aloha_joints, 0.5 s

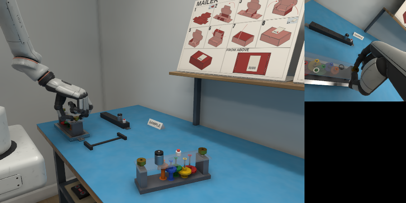R joints -59 11 137 -80 52 120, 392 276 76, 6 -2 -100, 94 -35 7, 7, tips 23 46 154, 26 85 156, 9 62 99, -14 58 89, -31 58 80. Torso joints 528. Base. Camera 93 -605 361, 61 76 -23, 78 -62 -1
[-1.030, 0.199, 2.393, -1.388, 0.908, 2.095, 0.05, 0.023, 0.046, 0.154, 0.026, 0.085, 0.156, 0.009, 0.062, 0.099, -0.014, 0.058, 0.089, -0.031, 0.058, 0.080, 0.528, 0.000, 0.000, 0.000]

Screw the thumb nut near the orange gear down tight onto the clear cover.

[-1.030, 0.200, 2.392, -1.387, 0.909, 2.094, 0.09, 0.014, 0.043, 0.154, 0.035, 0.088, 0.156, 0.009, 0.062, 0.099, -0.014, 0.058, 0.088, -0.030, 0.058, 0.080, 0.528, 0.000, 0.000, 0.000]
